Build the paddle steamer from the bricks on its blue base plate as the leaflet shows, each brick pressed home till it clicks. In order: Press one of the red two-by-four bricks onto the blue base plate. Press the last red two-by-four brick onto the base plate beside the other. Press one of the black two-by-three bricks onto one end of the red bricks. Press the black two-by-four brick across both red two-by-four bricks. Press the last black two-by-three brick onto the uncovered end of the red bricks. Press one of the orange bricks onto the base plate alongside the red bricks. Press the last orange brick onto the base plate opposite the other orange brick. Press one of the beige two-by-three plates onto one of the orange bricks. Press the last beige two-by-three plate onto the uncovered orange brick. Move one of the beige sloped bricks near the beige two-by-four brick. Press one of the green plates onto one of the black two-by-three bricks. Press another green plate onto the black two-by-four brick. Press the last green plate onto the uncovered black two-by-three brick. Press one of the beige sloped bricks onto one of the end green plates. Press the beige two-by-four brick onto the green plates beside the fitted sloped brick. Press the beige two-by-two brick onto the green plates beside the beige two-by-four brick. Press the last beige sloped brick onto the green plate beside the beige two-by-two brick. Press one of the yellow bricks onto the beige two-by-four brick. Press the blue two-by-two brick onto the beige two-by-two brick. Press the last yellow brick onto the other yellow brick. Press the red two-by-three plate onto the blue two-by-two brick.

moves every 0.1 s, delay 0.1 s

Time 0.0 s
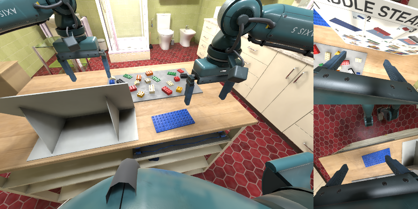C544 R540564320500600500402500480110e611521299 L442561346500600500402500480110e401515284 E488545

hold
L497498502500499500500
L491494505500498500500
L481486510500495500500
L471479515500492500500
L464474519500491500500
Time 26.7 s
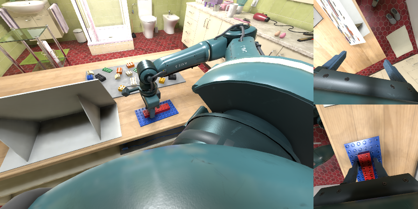C549 R494610334500600500462500592044e566539349 L353539285500600500454500411110e396508228 E452549

R505477512499503499500
R510473524500505500500
R516479536500507500500
R519488544500508500500
R521496548500509500500
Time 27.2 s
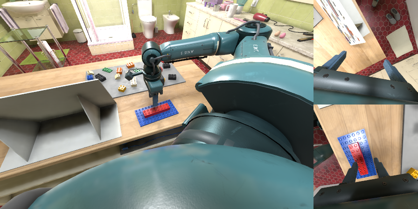C549 R499599346500600499469501595047e572537346 L353539285500600500454500411110e396508228 E452549

R522499549501509500500
R522501549501509500500
R521500549501509500500
R521500549500509500500
R522501549500509499500
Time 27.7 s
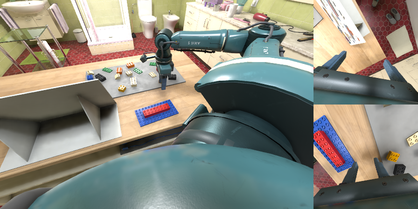C549 R510598371499600499485501599047e579537342 L353540285500600500454500411110e396508228 E452549

R522502548501509499500
R521502547501509500500
R519506545501508500500e490498506 Le501500500
R517510539501507500500e488498507
R511511527502505500500
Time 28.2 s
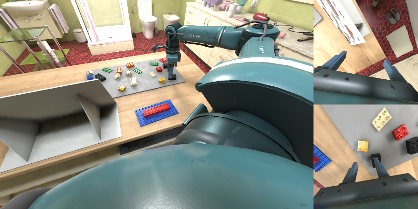C549 R522600395499600498501502600047e576537344 L353539285500600500454500411110e396508228 E452549

R506512514501503500500
R502508505
hold
hold
hold
R499504502
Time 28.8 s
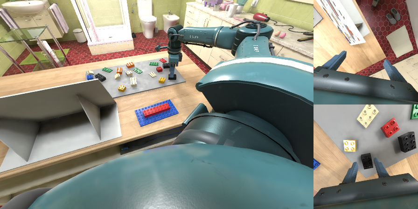C549 R524604401499600499505501600047e573537345 L353539285500600500454500411110e396508228 E452549

R499508503501501500500
R499512502
R500513501
R500511500
R500507500
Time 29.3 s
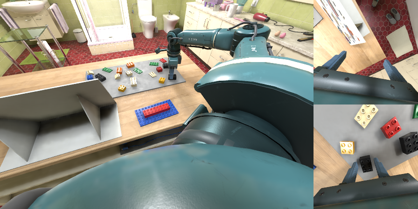C549 R524608401499600500506500600047e572538346 L353539285500600500454500411110e396508228 E452549

hold
hold
R500500500500500500460
R500500500500500500460
R500500500500500500460
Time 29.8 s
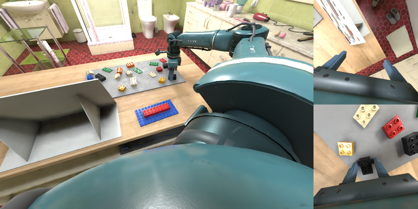C549 R524610402499600500506500600046e572538346 L353539285500600500454500411110e396508228 E452549

R500500499500500500463
hold
hold
hold
hold
R500493501
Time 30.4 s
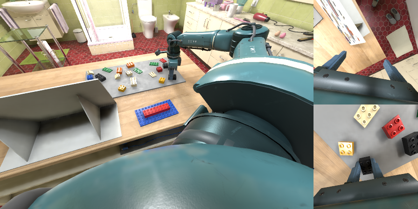C549 R524610401499600500506500600030e572538346 L353539285500600500454500411110e396508228 E452549

R500485499
R498475491500498500500
R495470480500495500500
R493477465499492500500
R490487454499490500500
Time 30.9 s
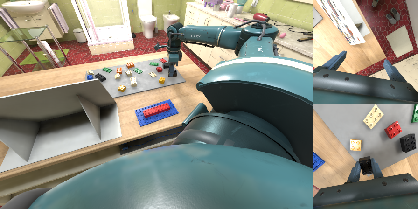C549 R522599396499600501501499600030e575537344 L353539285500600500454500411110e396508228 E452549

R489495449499489500500
R489498447499489500500
R489501446499489500500
R489501447499489500500
R489501447499488500500
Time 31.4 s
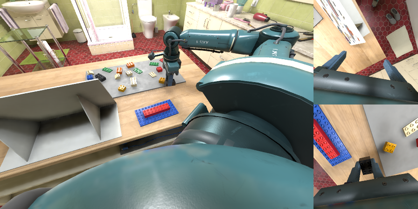C549 R517597369499600501481499598030e584537338 L353539285500600500454500411110e396508228 E452549

R489502447499488500500
R490506451499490500500
R491510457499491500500
R494512470499494500500
R497511483499496500500
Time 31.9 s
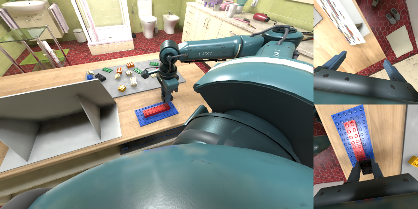C549 R512600345500600501463499593030e586537336 L353539285500600500454500411110e396508228 E452549

R499506493
R500502498
hold
hold
R502503501500501500500
R504506501
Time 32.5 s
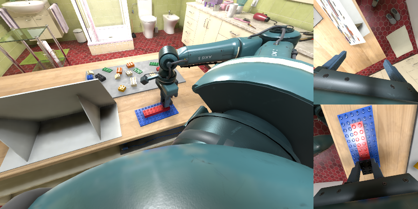C549 R512602342500600500461500592030e586537337 L353539285500600500454500411110e396508228 E452549

R503505502500501500500
R501503502
R500502501
R501502500
hold
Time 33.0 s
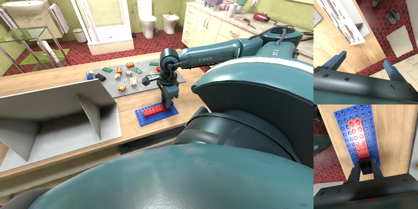C549 R513605342500600500463500593030e586538336 L353539285500600500454500411110e396508228 E452549

R501501499
R501502499
R502502499
R502503500
R502504500
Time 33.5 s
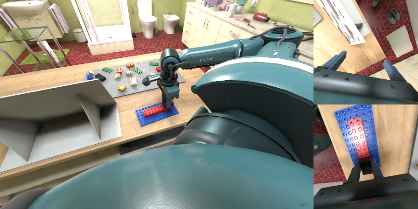C549 R513605342500600500463500593030e587538336 L353539285500600500454500411110e396508228 E452549

R502506501
R502508501
R502510501
R502512500
R502513500499500499500
